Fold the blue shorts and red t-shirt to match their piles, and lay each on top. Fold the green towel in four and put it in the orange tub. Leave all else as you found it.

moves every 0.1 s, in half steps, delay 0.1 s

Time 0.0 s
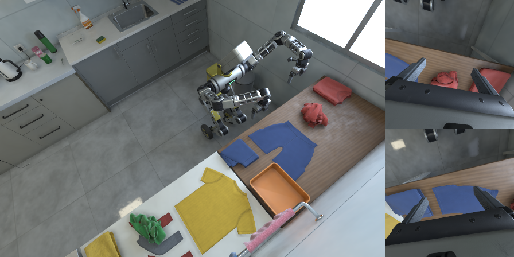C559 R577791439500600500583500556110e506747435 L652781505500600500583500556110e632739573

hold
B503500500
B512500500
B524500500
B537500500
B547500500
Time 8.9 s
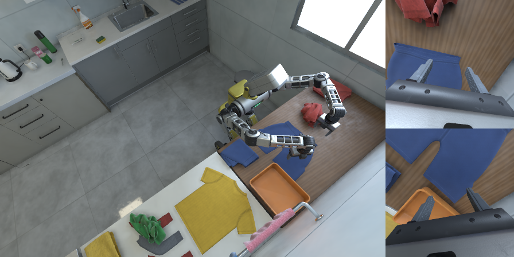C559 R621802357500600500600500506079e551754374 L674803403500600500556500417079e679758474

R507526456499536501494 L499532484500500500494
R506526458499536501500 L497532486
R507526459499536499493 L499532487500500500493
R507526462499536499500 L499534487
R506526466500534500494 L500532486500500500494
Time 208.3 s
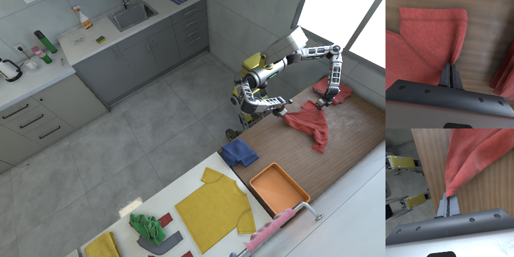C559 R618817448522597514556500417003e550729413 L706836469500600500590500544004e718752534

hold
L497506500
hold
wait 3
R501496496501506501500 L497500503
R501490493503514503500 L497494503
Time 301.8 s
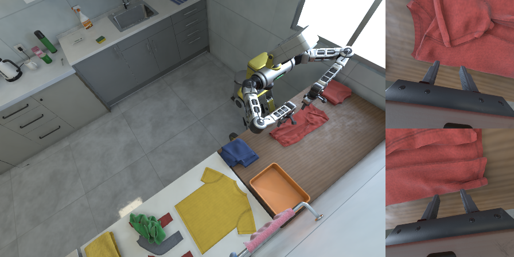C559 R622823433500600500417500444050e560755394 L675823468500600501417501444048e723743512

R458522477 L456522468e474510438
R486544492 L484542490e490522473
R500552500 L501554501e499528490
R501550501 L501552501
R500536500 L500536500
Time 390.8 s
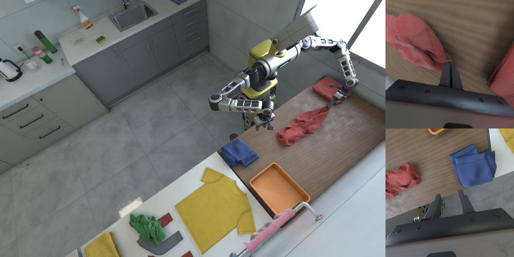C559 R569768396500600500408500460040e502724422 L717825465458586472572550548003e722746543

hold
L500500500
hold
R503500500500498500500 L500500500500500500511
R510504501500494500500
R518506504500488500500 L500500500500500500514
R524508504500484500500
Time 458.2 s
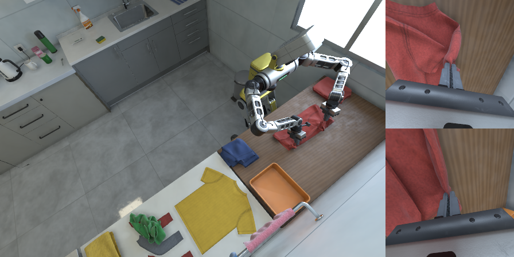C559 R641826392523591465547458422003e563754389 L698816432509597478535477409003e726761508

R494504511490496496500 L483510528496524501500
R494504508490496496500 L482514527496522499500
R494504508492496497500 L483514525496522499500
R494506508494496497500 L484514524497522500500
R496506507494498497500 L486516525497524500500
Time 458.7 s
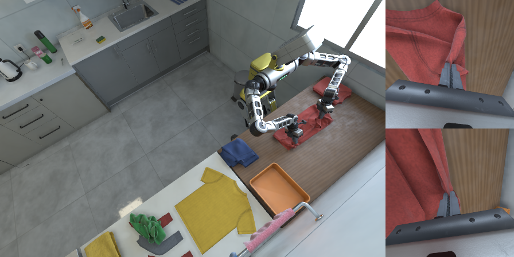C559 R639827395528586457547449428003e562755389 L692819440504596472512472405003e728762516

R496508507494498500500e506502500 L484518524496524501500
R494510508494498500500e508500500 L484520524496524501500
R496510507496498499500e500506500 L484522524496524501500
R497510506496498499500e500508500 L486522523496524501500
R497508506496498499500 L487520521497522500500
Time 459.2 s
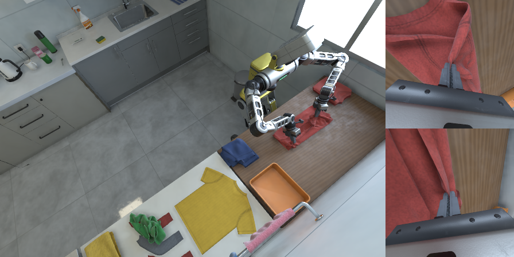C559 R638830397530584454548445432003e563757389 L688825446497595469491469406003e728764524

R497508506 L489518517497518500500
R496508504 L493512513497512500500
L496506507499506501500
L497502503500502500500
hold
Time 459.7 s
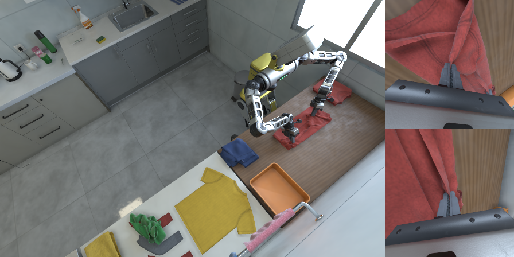C559 R637832398531583453548444433003e563758390 L686828450492594467477466409003e728765529

hold
R500500500499498499500
hold
R500500500
hold
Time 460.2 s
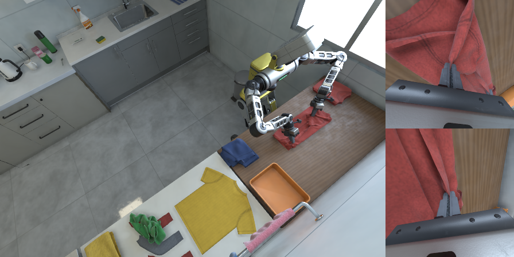C559 R637832398532582453549443434003e563758390 L685829450492594467477466409003e728765529

hold
hold
R500500500500500500510 L500500500500500500510
hold
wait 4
L501496501
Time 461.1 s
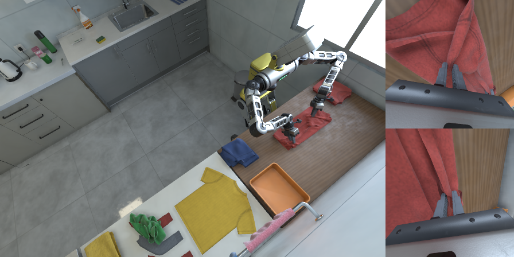C559 R637832398532582453549443434013e563758390 L685828450492594467477466409013e728765529

L501488504
R499498501 L503480508
R496494504 L503472511
R494488508 L503468511
R492480514 L503472508
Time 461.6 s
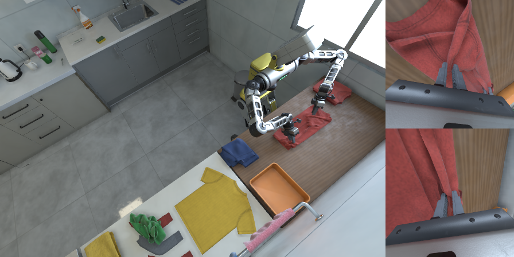C559 R637831398532582453549443434013e562758390 L686823452492594467477466409013e728763531

R489476517 L501482504500502500500e501486504
R489476517 L499492499e501488496
R489478514 L500496494503504500503e501496490
R492480511 L500498489504508499500e501500482
R496484507 L499498484504510496500
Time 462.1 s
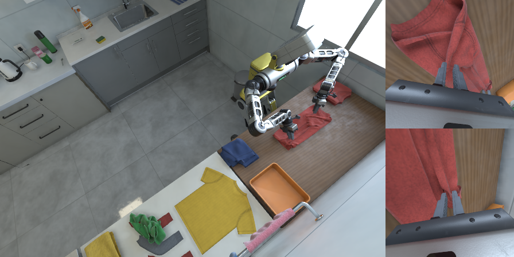C559 R634825403532582453549443434013e561755389 L686820452491595468475467409016e729760531

R500490503501502501500 L499498482504512496500
R501492499501506501500 L499498479507516496505
R500492497503508500500 L500498475507518496500
R500494497504512499503 L499500473507518496504
R500494494507516499500 L497500472508520494500
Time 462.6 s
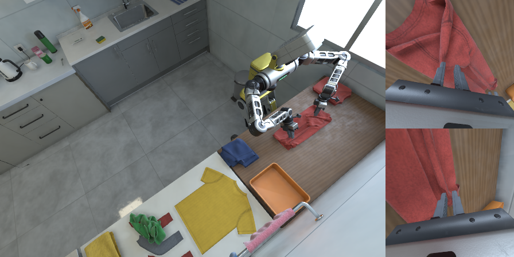C559 R634822403530583453546444431015e561754389 L686819447491596475461473412025e729760523

R500494494507516499500 L499498470507520493505
R500494494508520497500 L499498467507522493500
R501496496510522499504 L499500467508522494504
R501496493510524499500 L500500466508522494500
R501496493511526497500 L500500466508522494504
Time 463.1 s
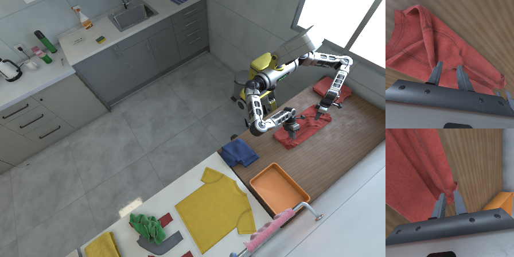C559 R634820401522586455531450419020e562754389 L685819438493598484443483420034e727759510

R501496493511528497500 L499500467510522493500
R501496493511530497505 L500498469508522494504
R503494492511530497500 L500498469507522493500
R503496492514530497503 L500500472507520493504
R503496492514532497500 L499500473507518496500
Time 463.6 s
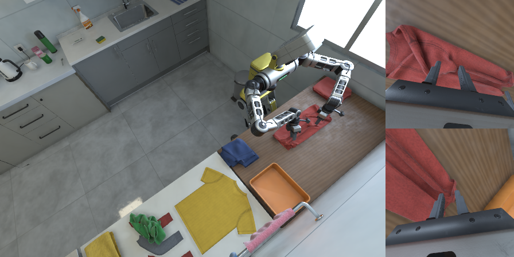C559 R634819399513591460506459409028e564755389 L685819429496600494427493433046e723758497

R501496493514534497504 L501498476507516496500
R501496493514534497500e506498500 L501498479504514496500
R501498493514534497503 L499500482504512496504
R504496493513534496500 L500500486503510497500
R504498493514534497503 L500500492501506499500
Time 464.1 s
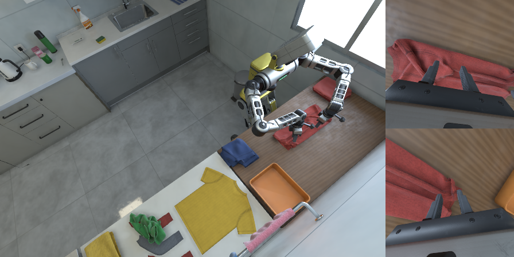C559 R635818397504595470475472407035e565756389 L685819424499600499418499443050e719758488

R504498493514534497500 L500500497
R503498494514532497500
R503496494513532496500
R503498492513532496505
R504498493513530496500
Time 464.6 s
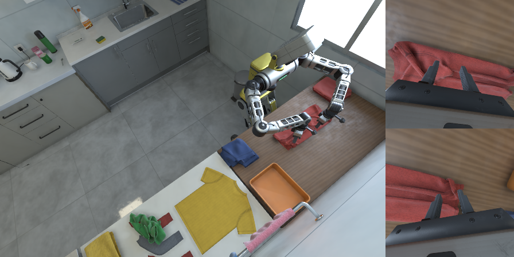C559 R636817395500598482447485417043e566757389 L685819423500600500417500445050e718758487

R503498494511528497500
R503498494511526497500
R504498496510524499504
R504498496510522499500
R504498496510520499500
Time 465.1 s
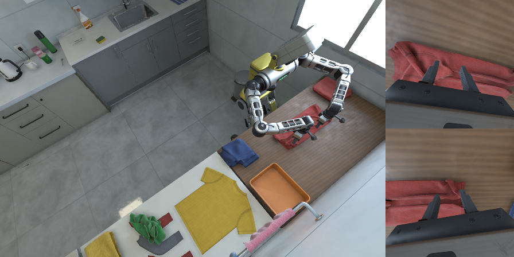C559 R637817394499600493427494432047e566758390 L685819423500600500417500444050e718758487

R501498496507518499500
R503498497506516497503
R503498497504514499500
R501500499503508500500
R500500500
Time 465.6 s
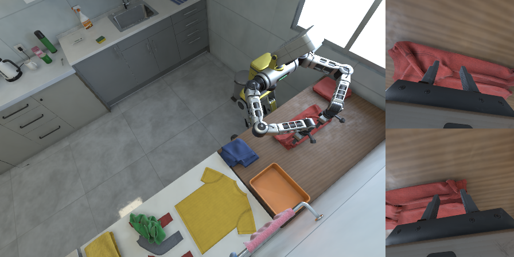C559 R638816393500600499418499443050e565759390 L685819423500600500417500444050e718758487

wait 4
R499500499
hold
hold
hold
R524514513501502499500 L501510496
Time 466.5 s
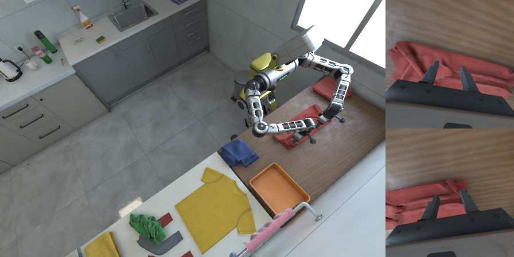C559 R637816393500600499418499443050e565759390 L685819423500600500417500444050e718758487

R548528525 L503518494501500499500
R559534531 L504522496
R554534528501500501500 L503522494
R533540518 L500532497e496508496
R511546506 L500544500
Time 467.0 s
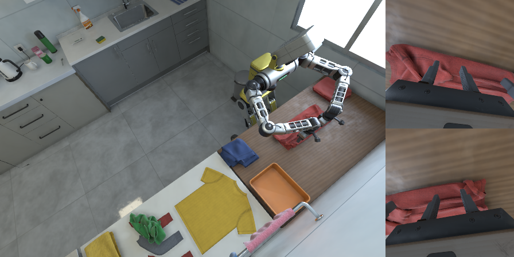C559 R648823399500600500417500444050e577763392 L686823422500600500417500444050e717760486

R500550500 L500550500
R500548500 L500548500
R499534501 L500532500
R500516500 L500516500
R500506500
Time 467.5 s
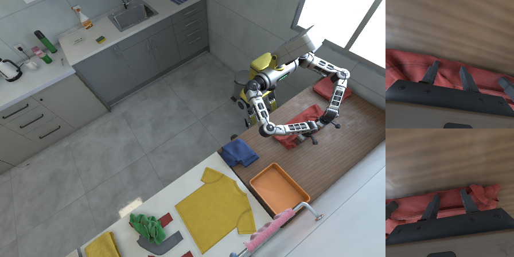C559 R650835400500600500417500444050e579769393 L686835422500600500417501444050e716764485

R500502500 L500500500
R500482500 L500482500
R499462499e496476493 L500462500
R499450499e494470492 L500452500
R503452503 L504452501
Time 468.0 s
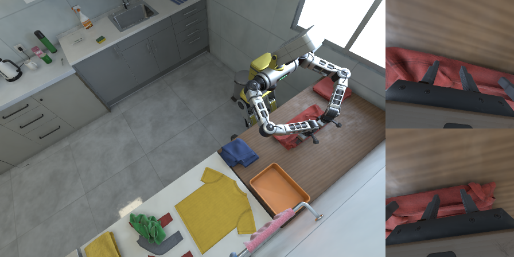C559 R650830399500600500417500444050e579767393 L686830422500600500417500444050e716763486

R520468511 L521470516
R537488523 L541488530
R545496525 L551498537
R545496525 L554498537
R545496525 L551496537e523486545
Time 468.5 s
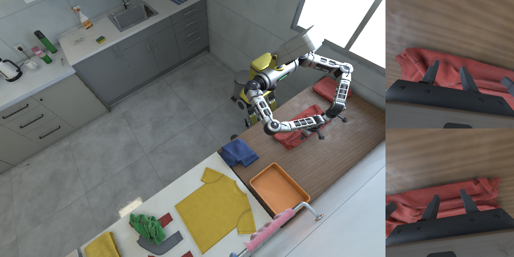C559 R657824404500600500417500444050e585764394 L695824428500600500417500444050e721759493

R545496525 L551496537
R545496525 L551496537
R541500524 L548500534
R527520516 L530520521
R510542504 L510540507
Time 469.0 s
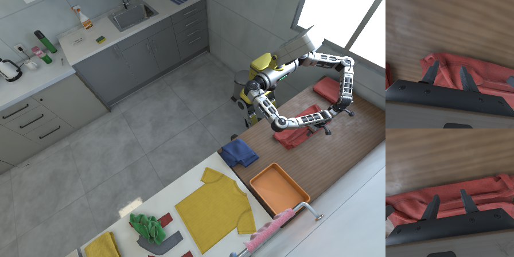C559 R668823410500600500417500444050e597764399 L707824437500600500417500444050e726757505

R500552500 L500550500
R499550501 L500546500
R500534500 L500532500
R500518500 L500516500
hold
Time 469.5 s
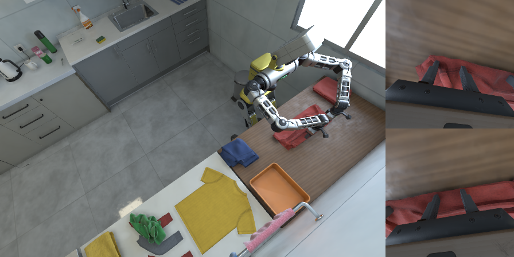C559 R670835411500600500417500444050e599769401 L708834438500600500417500444050e726762505

R499500499 L500500500
R499482499 L500484500
R500460500 L500464500
R500448500 L500452500
R500452500 L500454500
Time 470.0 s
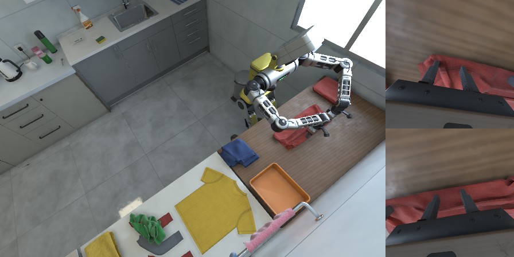C559 R669830411500600500417500444050e598767400 L708830438500600500417501444050e726761506

R500472500 L500472500
hold
R500498500
L500500500
R496500504 L497500500
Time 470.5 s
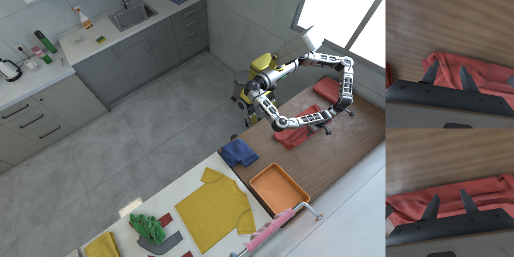C559 R669825411500600500417500444050e598764399 L708825438500600500417500444050e726758506

R475500525 L483498506
R451500550 L467498513
R438498559 L459496516e501496504
R436498561 L459498516e501492501
R438498562500502500500 L459498516
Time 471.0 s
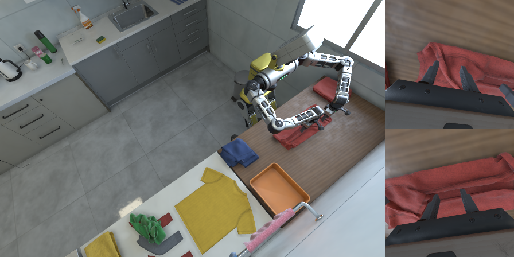C559 R659824421500600500417500444050e592765397 L701824440500600500417500444050e726758507

R436498564 L459498516
R438498562 L458496514
R442502558 L460500514
R465520535 L476518510
R487542513 L492536503
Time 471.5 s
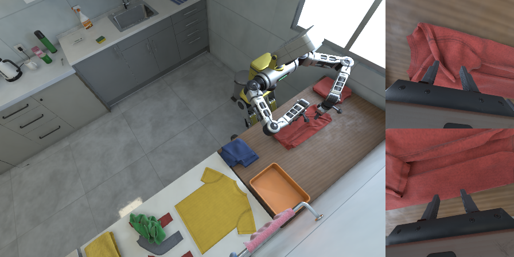C559 R643824437501600500417501445050e585767394 L691824444501600500417501444050e726758506

R499552501 L500546500
R500548500 L500544500
R501532499 L500530500
R501518499 L501516499
hold
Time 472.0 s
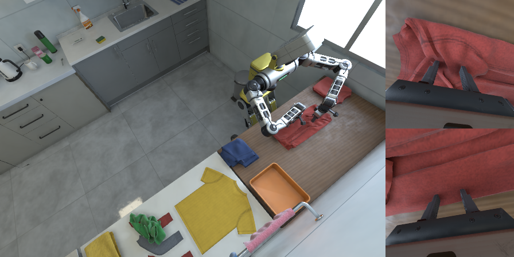C559 R642835438500600500417500445050e584773396 L690834444500600500417500444050e725763505

R500500500 L500500500
R500482500 L500482500
R500462500 L500464500
R500450500e503468492 L500456500
R494452497 L501458504
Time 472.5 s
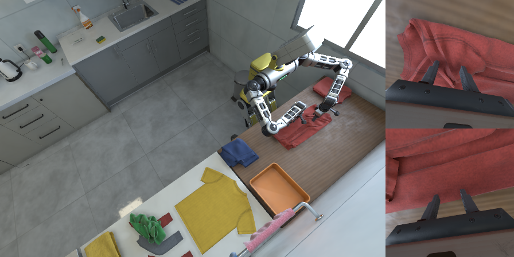C559 R642830438500600500417500445050e584771395 L690829444500600500417500444050e726761505

R475470483 L503472525
R455488469 L503488548
R445496462 L504496558
R442498462 L506498559
R442498462 L506498559
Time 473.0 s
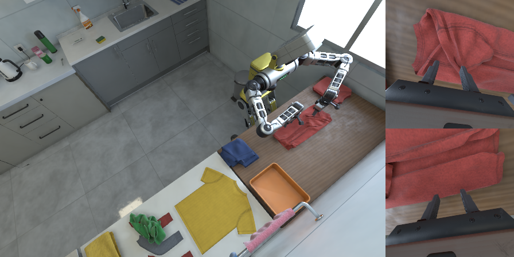C559 R633824431501600500417501445050e574766392 L691824454500600500417500444050e728758514

R443498463 L504498558
R443498463 L504498558
R448500465 L504502555501500501500
R466520477 L504520535
R489540492 L501540513
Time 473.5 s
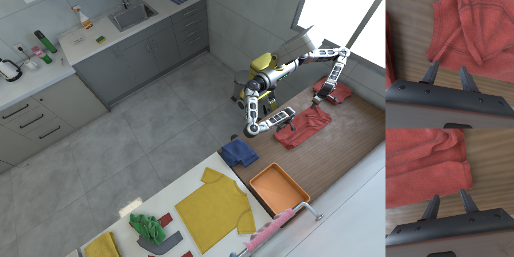C559 R618824421501600500417501445050e554763391 L693824469500600500417500444050e729757530

R499550499 L500550500
R500548500 L500548500
R500534500 L500534500e500506492
R501518501e501502499 L501516499
L501504499
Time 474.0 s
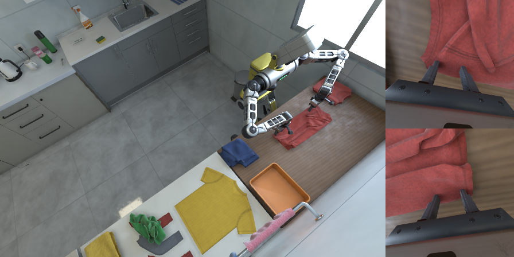C559 R617835421500600500417500445050e552768392 L693835470500600501417500444050e729761529

R500500500 L500500500
R500484500 L500482500
R500464500 L500460500
R500450500 L500450500
R500452500 L500454500
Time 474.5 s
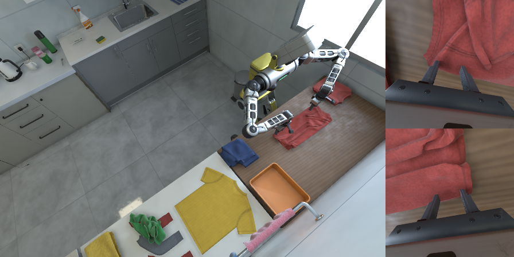C559 R617830421500600500417500445050e552766392 L693830470500600500417500444050e729759530

R500472500 L500472500
R500490500
hold
hold
L475500486
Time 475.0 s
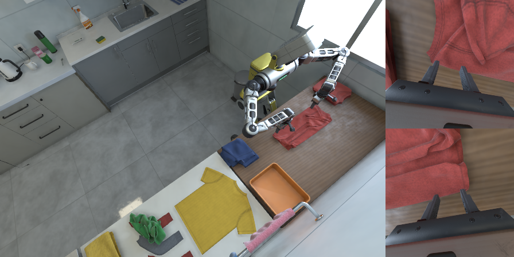C559 R617825421500600500417500445050e552763391 L693824470500600500417500444050e729757531

L449500469
L439498462
L441496463499498499500
L442496465
L443498463499500501500
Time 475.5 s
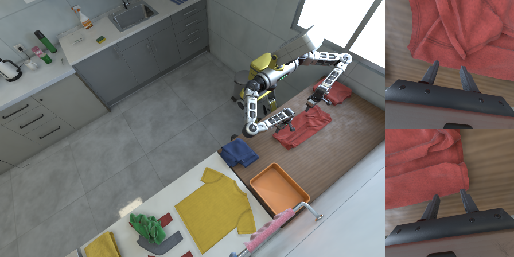C559 R617825421500600500417500445050e552763391 L679824462500600500417500444050e728759516

L443498463
L445500468e477506432
L465518479e482506453
L489540492e490518484
L500550500
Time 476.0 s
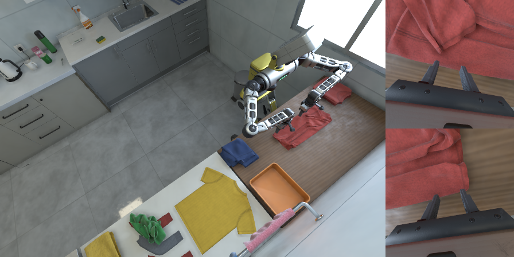C559 R617825421500600500417500445050e552763391 L667826454500600500417500444050e723762499

L501548501
L500534500
L500518500
hold
L500500500
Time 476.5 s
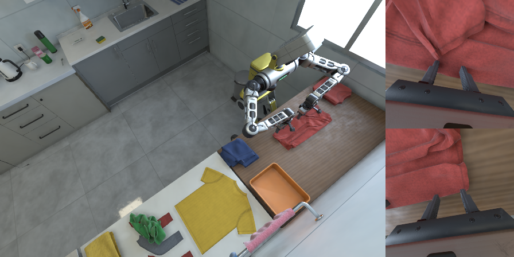C559 R617825421500600500417500445050e552763391 L667835454500600500417500444050e722767499

L500482500
L500462500
L500450500
L501454501
L500472500
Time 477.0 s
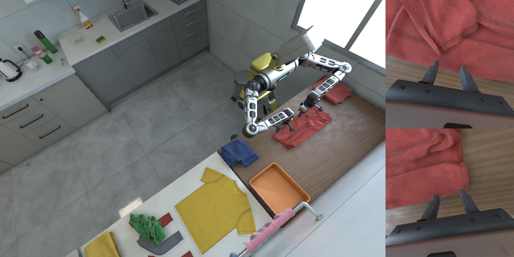C559 R617825421500600500417500445050e552763391 L667827454500600499417499444050e723764499

L500490500
hold
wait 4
L499500499
hold
hold
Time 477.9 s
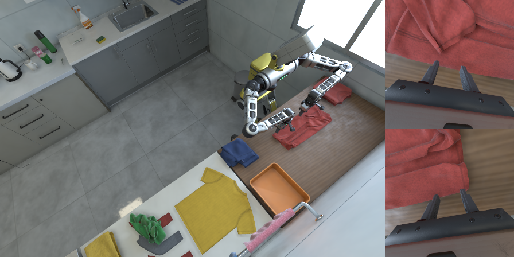C559 R617825421500600500417500445050e552763391 L667825454500600500417500444050e723762499

hold
B499500495
B497500481
B494500464
R497500500 B492500455
B492500457
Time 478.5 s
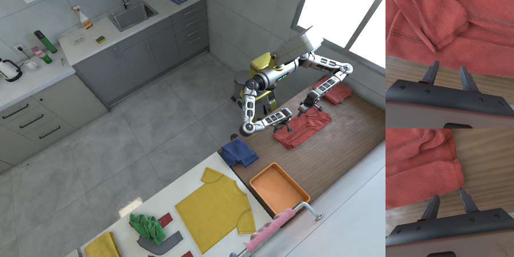C559 R612825421500600500414500449050e545763395 L664825452500600500414499449050e722762493

L500500500 B494500471
hold
R503500500
hold
hold
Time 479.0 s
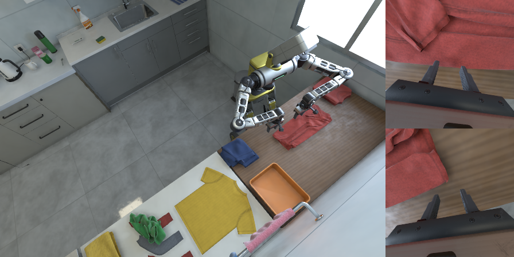C559 R603825423500600500410500457050e534763403 L657825448500600500410500456050e719762485

hold
R506494492500498500500 L499498499500486500500
R510490484 L499496499500470500500
R513486476500496500500 L496496499501464499500
R514482472 L493496496501466499497
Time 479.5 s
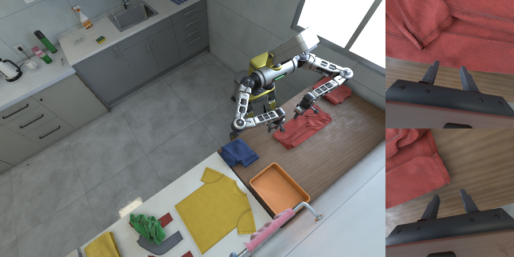C559 R605824421500600500410500456050e535763402 L657824448500600500415499447050e719762485

R516482470500496500500 L492496494500466500500
R518484470500496500500 L490494493500464500500
R518488470500496500500 L486494492499464499500
R518492470500496500500 L484496490500466497500
R520496472500496500500 L483496489501466499500
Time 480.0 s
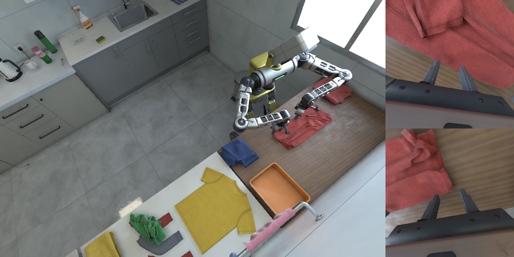C559 R609819413500600500412500453050e538760401 L654823447501600500438500422047e717764482

R521498470499496499500 L484496487500466500500
R524500470500496497500 L482496487499466499500
R527502470501496496500 L479496487500466497500
R527502470503496497500 L479496484500466497500
R527502470503496497503 L477496483499466499497
